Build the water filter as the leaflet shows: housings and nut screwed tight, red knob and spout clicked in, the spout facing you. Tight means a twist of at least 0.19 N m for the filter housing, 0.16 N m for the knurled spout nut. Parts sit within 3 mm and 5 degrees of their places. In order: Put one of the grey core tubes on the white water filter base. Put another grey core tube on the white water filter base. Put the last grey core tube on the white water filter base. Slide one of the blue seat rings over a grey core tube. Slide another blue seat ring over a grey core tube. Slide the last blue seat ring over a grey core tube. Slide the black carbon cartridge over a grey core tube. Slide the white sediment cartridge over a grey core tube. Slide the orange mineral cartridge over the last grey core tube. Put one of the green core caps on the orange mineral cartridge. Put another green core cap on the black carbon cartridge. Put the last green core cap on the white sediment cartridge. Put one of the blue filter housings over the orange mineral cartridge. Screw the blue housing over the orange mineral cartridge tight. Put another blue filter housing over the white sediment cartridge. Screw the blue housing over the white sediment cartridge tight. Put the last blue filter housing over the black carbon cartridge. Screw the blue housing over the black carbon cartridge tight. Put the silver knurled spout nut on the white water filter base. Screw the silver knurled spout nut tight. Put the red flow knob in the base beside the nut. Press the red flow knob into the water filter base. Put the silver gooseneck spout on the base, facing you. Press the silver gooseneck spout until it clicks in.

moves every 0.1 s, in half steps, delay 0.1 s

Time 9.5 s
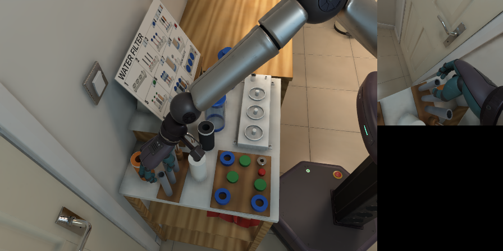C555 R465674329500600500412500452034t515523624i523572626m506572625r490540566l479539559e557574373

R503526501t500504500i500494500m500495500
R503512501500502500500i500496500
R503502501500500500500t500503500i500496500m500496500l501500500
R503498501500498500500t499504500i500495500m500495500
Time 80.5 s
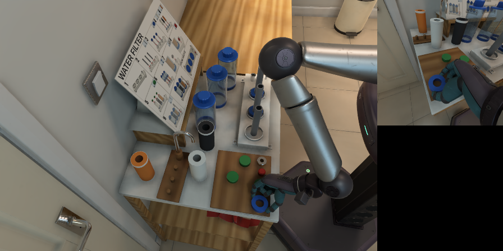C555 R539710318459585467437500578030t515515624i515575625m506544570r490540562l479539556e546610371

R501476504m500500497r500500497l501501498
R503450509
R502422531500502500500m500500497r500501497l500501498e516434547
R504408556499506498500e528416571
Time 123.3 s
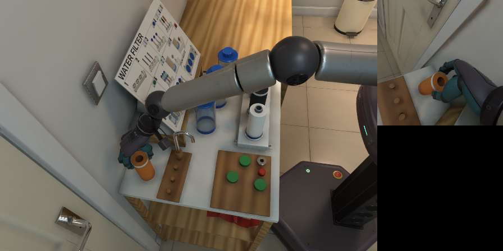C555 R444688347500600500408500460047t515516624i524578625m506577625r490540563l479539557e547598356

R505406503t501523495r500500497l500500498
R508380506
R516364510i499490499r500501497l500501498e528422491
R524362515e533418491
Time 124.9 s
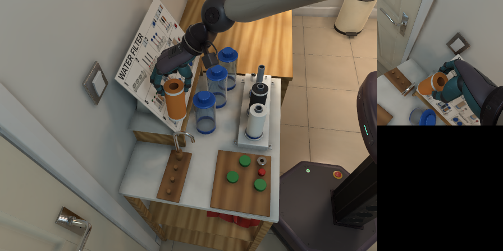C555 R481631373494600501400494497046t515516624i524578625m506577625r490542556l478541551e588543353

R616506582501536504500
R618506581501536504500
R618506581501536504500
R617506579501534504500
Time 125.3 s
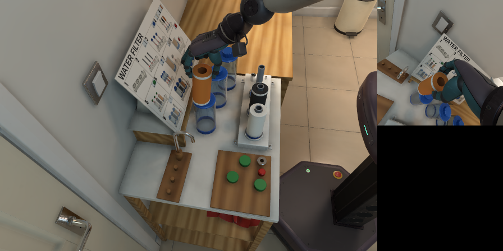C555 R500632387492600503402491519046t515516624i524578625m506577625r490542556l478541551e602536354

R618508581501534504500
R617508579501534504500
R618508581501536504500
R617508579501534504500
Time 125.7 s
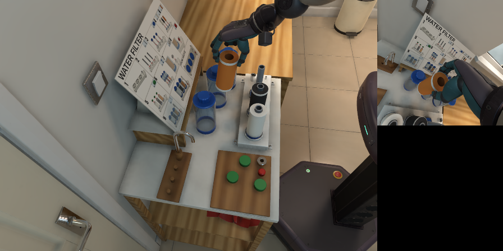C555 R520633401490599505409489539046t515516624i524578625m506577625r490542556l478541551e614532356

R615508580501534504500
R615508580501534504500
R607508576501534504500t500522496r500501500
R596508567501534502500
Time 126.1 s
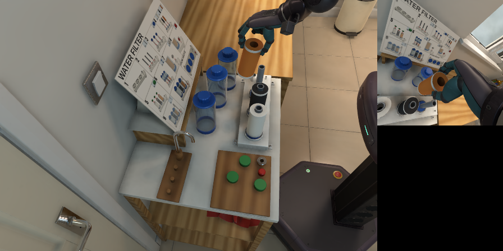C555 R540635414488599508419486557046t515516624i524578625m506577625r490542556l478541551e625531358

R569510549503524501500
R541512529502514499500
R520514515
R512516511
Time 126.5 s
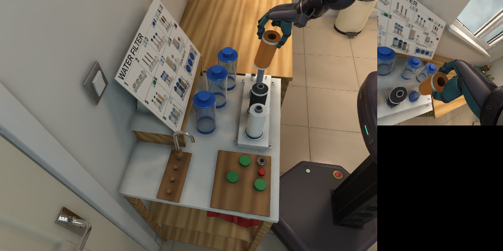C555 R553637424488599510429485568047t514516624i524578625m506577625r490543556l478541551e629530358

R509514508
R506508506
R503504503
hold
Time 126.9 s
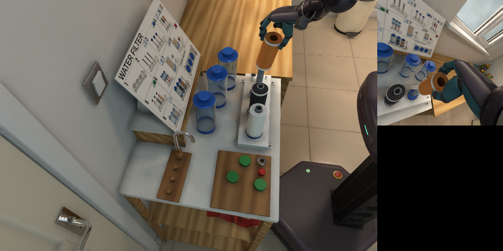C555 R555639425489599510429485569047t514516624i524578625m506577625r490543556l478541551e628530360

hold
hold
hold
hold
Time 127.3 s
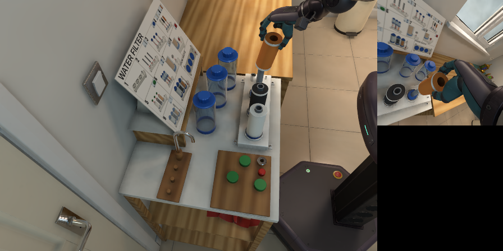C555 R555640425489599510429485569047t514516624i524578625m506577625r490543556l478541551e628530361

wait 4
R502502499501500502500
R502508499
R502512499t502523496
R500512500
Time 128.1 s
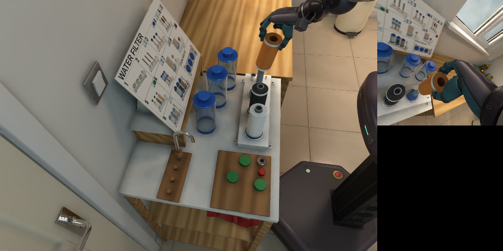C555 R555640425488599511429484569047t514516624i524578625m506577625r490543556l478541551e628530361

R500508500501500502500
R499504503
R499502503
R497500505
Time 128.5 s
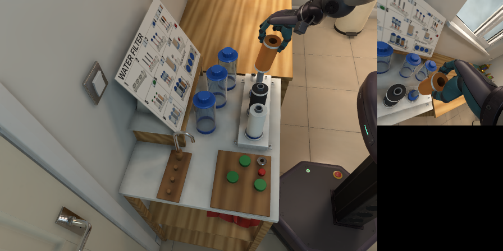C555 R554642425488599511429484569047t515516625i524578625m506577625r490543556l478541551e626530362

R496500506
R494500508497500497500
R492502509496500493500
R491502511492500490500
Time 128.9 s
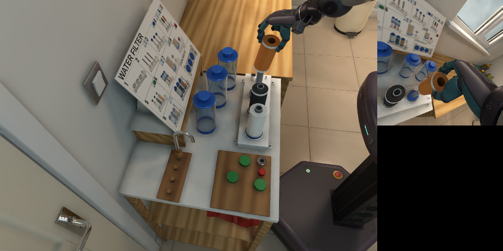C555 R553642426489599510429485569047t515516625i524578625m506577625r490543556l478541551e624530363

R491504511491500491500
R491502511491500491500
hold
hold
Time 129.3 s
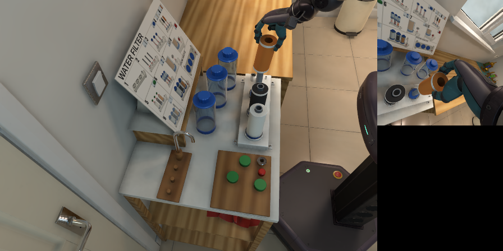C555 R552643428495600505429493570047t515516625i524578625m506577625r490543556l478541551e622531365

hold
hold
R503498501
hold
R501500502497500499500
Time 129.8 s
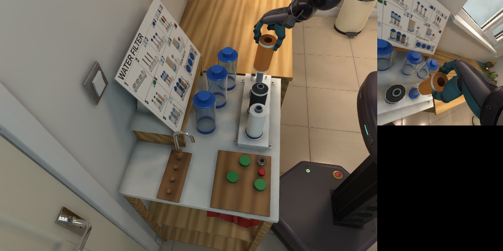C555 R551643428495600505428493570047t515516625i524578625m506577625r490543556l478541551e621531366

R499502504494500496500
R496508506494500494500e489502518
R496514506494500494500
R497526505
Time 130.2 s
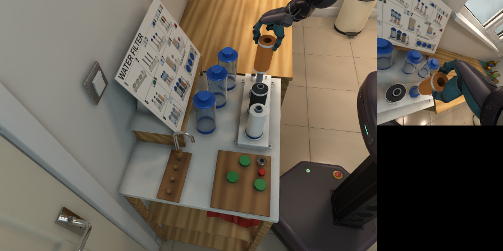C555 R551644428498600502428497570047t515516625i524578625m506577625r490543556l478541551e620531367

R501544502497500499500
R502566499
R504586499
R502598499
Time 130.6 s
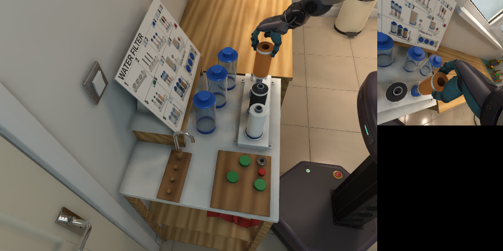C555 R551653428499600500428499570047t515516625i524578625m506577625r490543556l478541551e615532372

R502602499
R502596499
R502580499
R504560499t502514498i500494499m500492498
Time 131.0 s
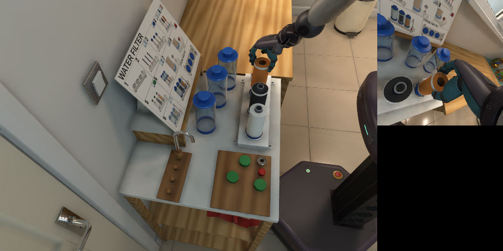C555 R551670428499600500428499570047t515516625i524578625m506577625r490543556l478541551e602538383

R504532499500502500500t500502500i500499500m500499500
Rt500498500i500502500m500502500
Rt499497500i500504500m500504500
R502498499500502500500t500492500i500508500m500508500r500499501l500499501
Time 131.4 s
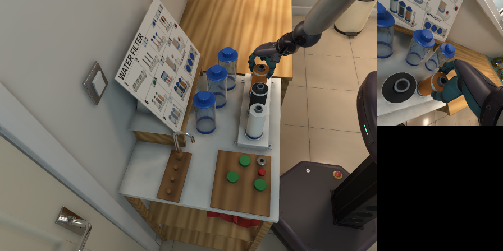C555 R551676428499600500429499570050t515514625i524579625m506579625r490543556l478541551e596542388

Rt500491500i500509500m500510500r500500503l501498503
Rt500494500i500505500m500506500r500499504l500498505
R503500501r500499503
R503490501r500497504
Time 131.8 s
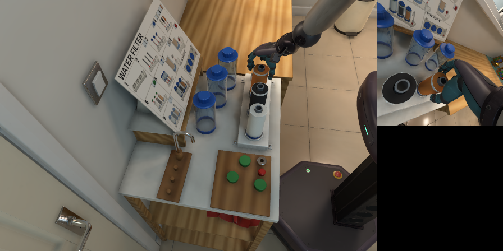C555 R551676428499600500429499571067t515506625i524588626m506588625r490542560l478539554e595542388

R503468501r500498504l500501503
R503438497
R504406486r500500502l501500502
R506392466500494500500m500499500r500500502l501499502
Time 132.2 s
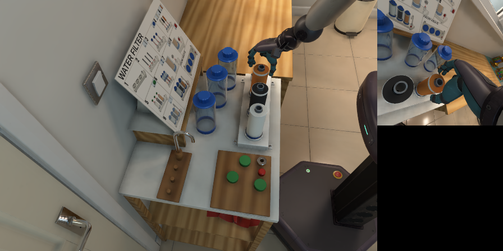C555 R551670428499600500429499571067t515506625i524587625m506588625r490540564l478540558e599540385

R510400434500480500500t500507500i500496500m500496500r500500501l501499501
R513426407500466500500t500499500i500499500m500499500r500500502l500500501
R515462392500456500500t500507500i500496500m500496500r500501500l500500499
R513490388500454500500t500500499i500499500m500499500r500500501l500500501
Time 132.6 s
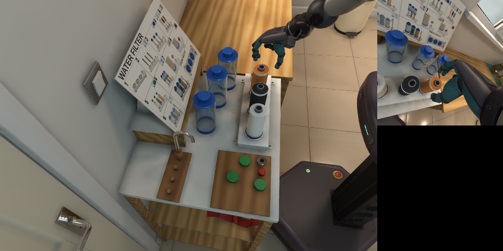C555 R552654417499600500421499562062t515508625i524585626m506585625r490540566l479539559e616532372

R507512382500452500500t500506500i500496500m500496500r500500499l500500499
R498520374500452500500t500500499i500499500m500499500r500500501l500500501
R488522388498462501500t500499500m501500500
R484518413498478501500i500501500m500501500
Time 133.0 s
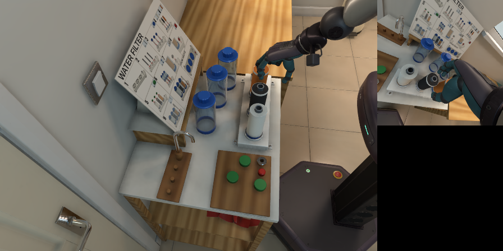C555 R553655397499600501407499537056t515512624i524582626m506583625r490540566l479539559e626531371

R482516434
R482512445498496501500
R482510447t500501500
R477510444500502500500
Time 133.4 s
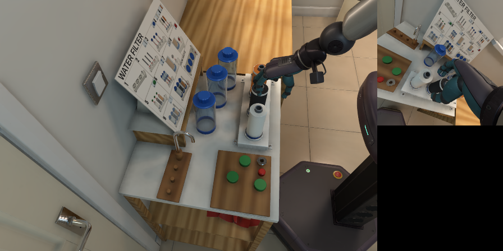C555 R550658385499600500405499531058t515510624i524583626m506583625r490540566l479539560e622531369

R469512439500506500500e459506471
R463514434500510500500e453508467
R455520427500512500500t500503500i500499500m500498500r500500499e441512463
R444532415500516500500t500508500i500496500m500496500r500500498l500500498e421520452
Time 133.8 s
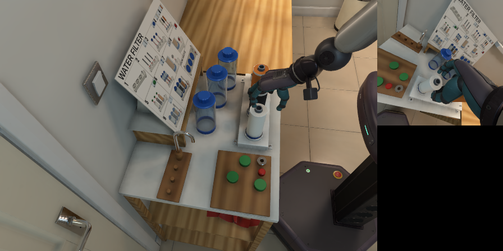C555 R545660375499600500406499534057t515511624i524583626m506583625r490540566l479539560e616531364

R437550411500518500500t500503500i500498500m500498500r500500499l501500500
R440574415500516500500t500499500r500500501
R453598434500512500500l500500501
R468618454
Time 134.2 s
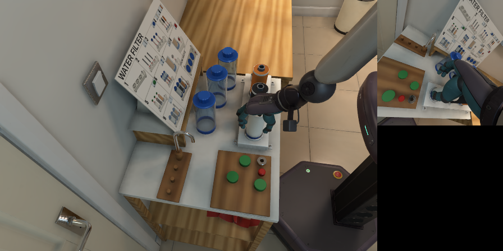C555 R534669360500600501410499543052t515514624i524581626m506581625r490540566l479539559e600536356

R484626476498502501500
R494624489
R501608497
R502586499
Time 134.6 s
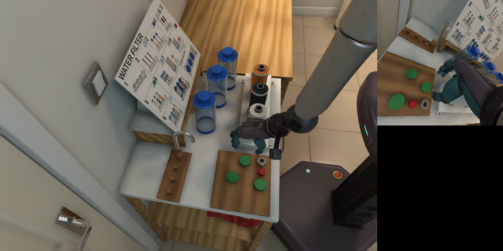C555 R531691356500600501410500544053t515513624i524581626m506581625r490540566l478539560e577551352

R503556501
R503530501
hold
hold
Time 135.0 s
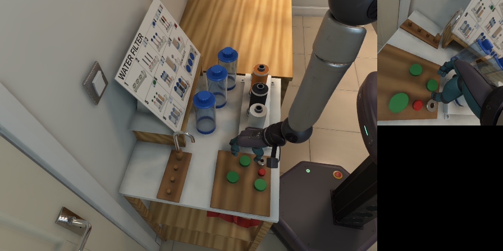C555 R531700355500600500410500544053t515513624i524581626m506581625r490540566l478539560e566561353

hold
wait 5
R501520502t500504500i500498500m500498500r500500499
R501538504t501509499i499496499m500496499r500500498l500500498
R501554504t500505500i500497500m500497500r500500499l501500500
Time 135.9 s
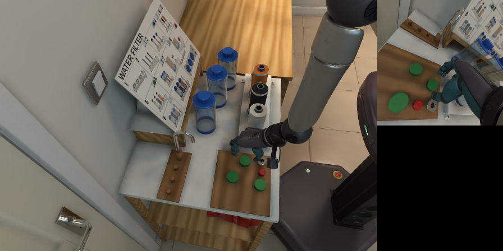C555 R531702355500600500410499544051t515514624i524580625m506580625r490540566l478539560e565562354

R501550502t501513498i499493499m500493498r500500498l501500498
R503534501500502500500t499503500i500496500m500496500r500500501l500500501
Rt500502500i500496500m500496500l500500501
Rt500498501i500501501m500501501
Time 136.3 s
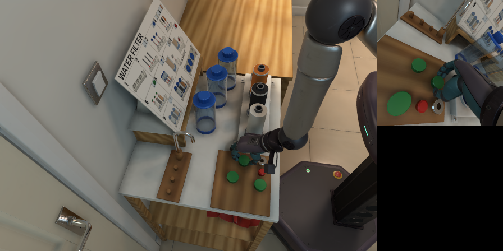C555 R531710356500600500411500545037t515523624i523575625m506574624r491540565l479539559e559571354

R503500501500498500500t501510498i500495499m500496499r500500499l500500499
Rt502524494i499488498m500489497r500500497l500500497
R503500501500500500500t503530490i499484496m500485495l501500497
Rt502527491r500500497l501501497
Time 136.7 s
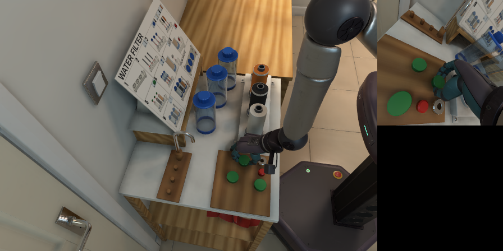C555 R531710356500600500410500544031t516526624i524573625m506572624r491540564l479539558e559571354

Rt502527491i498484497m500485496r500500497
Rt501524492i498486497m499487496l500500498
Rt501518495i498490498m499490498r499500497l500500498
Rl500500498
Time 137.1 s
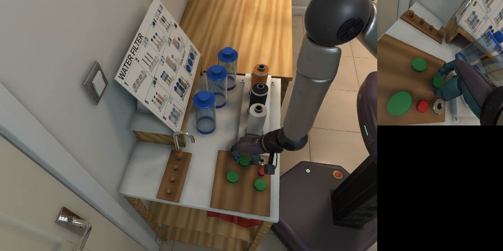C555 R531710356500600500411500545031t515526624i524571625m506572625r491540561l479540555e559571354

R501494502i499490498r500501497l500501498
R503476501l500501498
R503452501
R503418501r499501498l500501498
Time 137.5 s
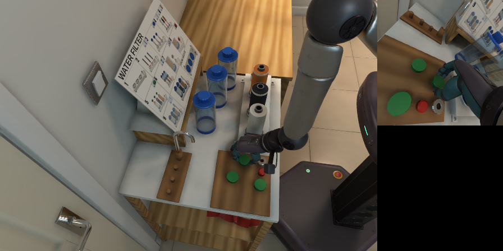C555 R531708356500600500411500545031t515526624i524572625m505572625r490541558l479541552e559570354

R503392501
R503376501
R503370503r500502499
R501368510
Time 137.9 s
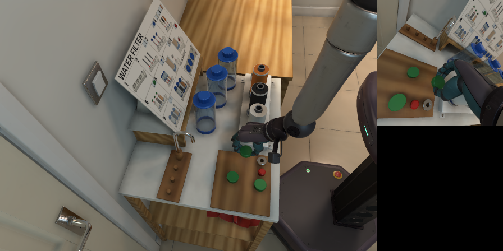C555 R531691356500600500411499545031t515526624i524572625m505572625r490542556l478542551e572555353

R499372523e628414506
R499384547501502502500
R495402575502504506500
R494430601504506507500
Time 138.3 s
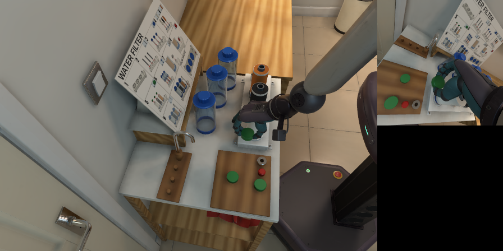C555 R531669360499600501411499545031t515526624i524572625m505572625r490543556l478542551e593540353

R495456618505506509500
R500478628508506510500
R506488633508506510500
R518492631506506511500t502522493i498488497m501489496
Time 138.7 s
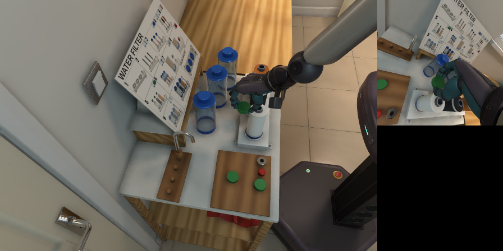C555 R529662380494600504413493548031t515526624i524572625m505572625r490543556l478542551e601536360

R530494629506506511500t502524493m500488496
R547494623506506513500m500488496
R560494617508506512500t501519495i499490498m500490497
R573494611506506511500
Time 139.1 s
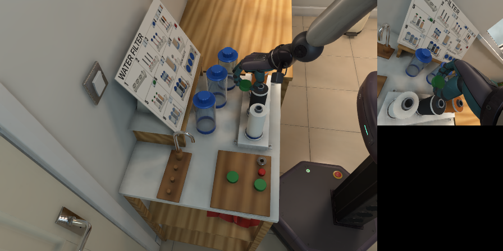C555 R534661402488599508415486551031t515526624i523572625m506572625r490543556l478542551e603536372

R580496606506506511500
R580496600506506511500
R576500589507506508500
R556510566504504507500
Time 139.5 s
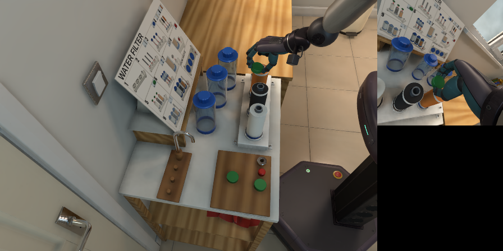C555 R547660420482598512418478554031t515526624i524572625m506572625r490543556l478542551e610535383

R537522541
R517522520
R507514508
R503504501502502499500
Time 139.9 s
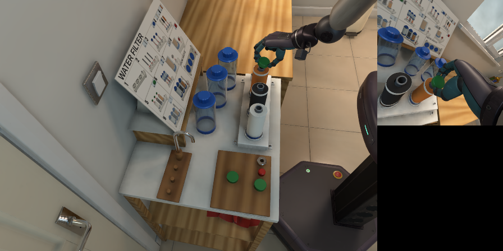C555 R552663427480597513420476554031t515526624i524572625m506572625r490543556l478542551e611537390

hold
hold
R503500501500500500500
R503500501
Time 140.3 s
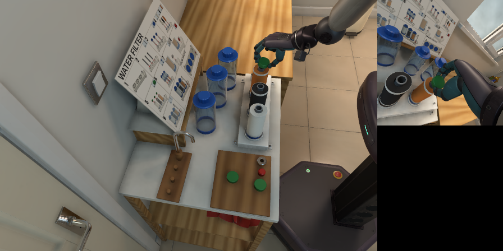C555 R552664427480597514420476555031t515526624i524572625m506572625r490543556l478542551e610537391

hold
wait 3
R501500497
hold
hold
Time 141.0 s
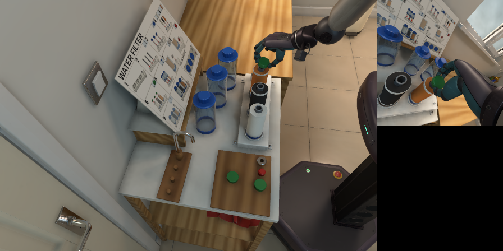C555 R552664427480597514420476555031t515526624i524572625m506572625r490543556l478542551e610538391

hold
R502500499
R502504499501500502500
R501508497501498504500t502520494
R503512497
R503512497501498504500
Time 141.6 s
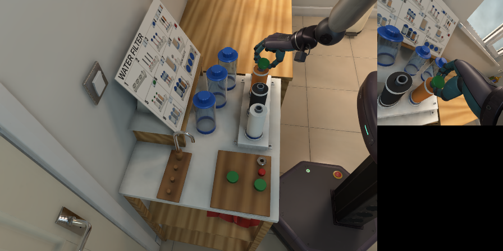C555 R552664427479597514420475554031t515526624i524572625m506572625r490543556l478542551e610538392

R501510497
R500506500
R498502501
R497500503
